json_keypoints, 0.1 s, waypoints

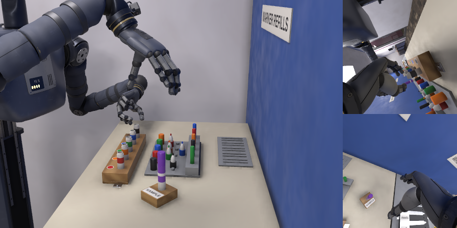R 580 -131 324, 0 0 -100, 100 0 0, 96, tips 15 -12 123, 21 106 124, 4 106 125, -13 107 122, -28 104 102. L 338 213 106, 77 -54 -34, 58 81 1, 29, tips 15 -25 124, 24 -69 126, 7 -69 125, -10 -40 65, -22 -39 59. Base. Camera 945 -867 517, -38 87 -31, 92 39 -1
{"right": {"points": [579.7, -131.0, 443.9, 521.6, -131.0, 323.9, 637.6, -131.0, 323.8], "thumb": [15.0, -12.0, 123.1], "index": [21.1, 105.6, 124.2], "middle": [4.0, 106.3, 125.3], "ring": [-12.5, 106.7, 121.6], "little": [-28.1, 104.4, 102.2]}, "left": {"points": [245.6, 277.9, 146.8, 352.0, 232.8, 106.0, 323.4, 192.9, 105.4], "thumb": [15.1, -24.7, 124.2], "index": [24.2, -68.9, 125.8], "middle": [6.8, -68.8, 125.3], "ring": [-9.7, -40.3, 65.4], "little": [-21.5, -39.1, 59.5]}, "base": [0.0, 0.0, 0.000]}

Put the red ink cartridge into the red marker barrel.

{"right": {"points": [580.0, -131.0, 443.7, 521.9, -131.1, 323.8, 637.9, -131.0, 323.7]}, "left": {"points": [259.8, 275.4, 166.5, 362.2, 232.7, 115.9, 338.2, 196.3, 116.8], "thumb": [15.1, -27.7, 123.2], "index": [23.3, -65.9, 124.8], "middle": [5.8, -66.8, 124.3], "ring": [-9.7, -40.3, 65.0], "little": [-21.6, -39.6, 59.2]}, "base": [0.0, 0.0, -0.001]}
